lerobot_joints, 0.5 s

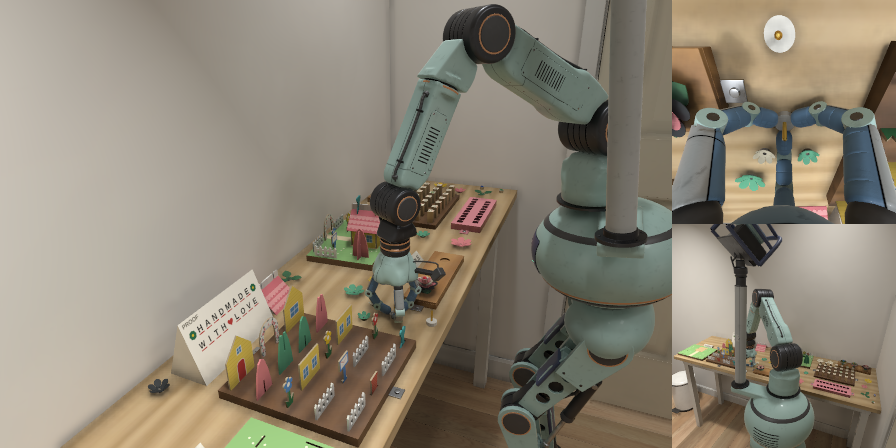R joints -49 46 103 -11 27 -1, 305 385 6, 0 0 -100, 50 86 0, 17, tips 0 -16 133, 15 8 133, -14 9 133. Torso joints 291. Base. Camera -26 1256 616, 43 -81 -39, -89 -45 -5
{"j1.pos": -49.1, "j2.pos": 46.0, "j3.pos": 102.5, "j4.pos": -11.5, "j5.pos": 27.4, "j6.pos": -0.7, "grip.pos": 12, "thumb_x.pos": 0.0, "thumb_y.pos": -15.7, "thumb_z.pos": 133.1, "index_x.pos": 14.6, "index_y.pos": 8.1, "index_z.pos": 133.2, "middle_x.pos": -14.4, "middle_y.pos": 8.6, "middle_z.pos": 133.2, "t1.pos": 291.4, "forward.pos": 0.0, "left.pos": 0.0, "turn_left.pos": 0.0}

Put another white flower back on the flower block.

{"j1.pos": -49.2, "j2.pos": 43.7, "j3.pos": 103.8, "j4.pos": -11.4, "j5.pos": 28.2, "j6.pos": -2.1, "grip.pos": 1, "thumb_x.pos": 0.0, "thumb_y.pos": -14.3, "thumb_z.pos": 131.5, "index_x.pos": 11.1, "index_y.pos": 6.6, "index_z.pos": 130.6, "middle_x.pos": -11.0, "middle_y.pos": 6.6, "middle_z.pos": 130.6, "t1.pos": 291.4, "forward.pos": 0.1, "left.pos": 0.2, "turn_left.pos": 0.0}
